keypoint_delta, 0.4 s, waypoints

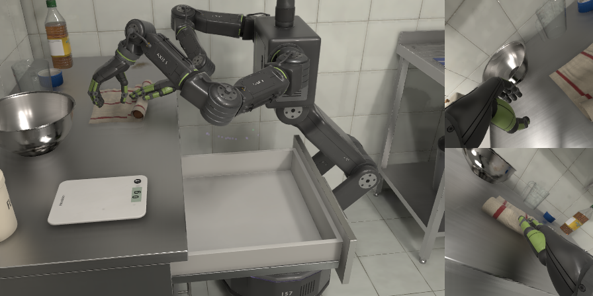R -229 681 1414, -32 95 -6, -95 -32 1, 30, tips 56 104 74, 27 144 97, 4 153 102, -18 146 97, -40 126 82. L -324 531 1172, 1 100 0, 100 -1 10, 46, tips 15 -16 124, 21 -77 126, 4 -77 125, -13 -78 122, -28 -80 109. Base. Camera 1572, 0 51 86, 100 1 0

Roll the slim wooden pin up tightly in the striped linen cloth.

R468507500504500497512506497t501500500i500500500m500500500r500498502l501489511 L500500500t500500500i500500500m500500500r500500500l500500500 B500500500
